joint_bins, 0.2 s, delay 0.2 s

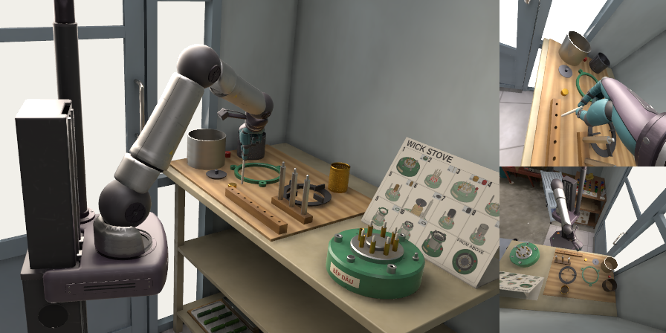R joints -23 32 22 87 28 37 -65, 434 437 176, 0 6 -100, 8 100 6, 0, tips 15 38 124, 16 55 125, 7 44 66, -10 40 58, -21 40 53. Torso joints 614. Base. Camera 64 -1126 776, 22 90 -37, 97 -22 6

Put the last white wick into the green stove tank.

142 121 123 131 130 132 128 0 128 128 128 128 128 128 128 128 128 127 129 127 128 128 128 128 128 128 128
